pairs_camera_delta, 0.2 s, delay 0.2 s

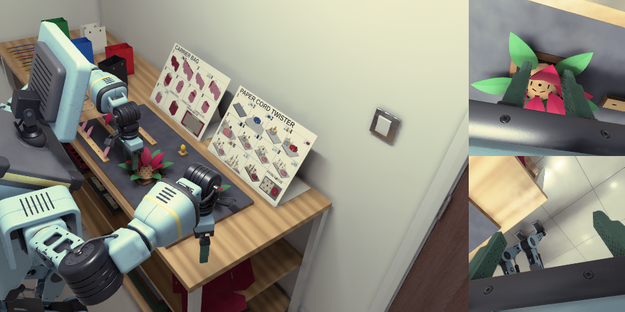R -92 223 1104, -8 79 61, 25 61 -75, 110. L -371 25 1512, -7 80 60, -63 -50 59, 38. Base. Camera 1062, 9 -79 -61

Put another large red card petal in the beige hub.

R: position x=+0 y=+0 z=+0 | L: position x=+2 y=+7 z=+7 grip=-1
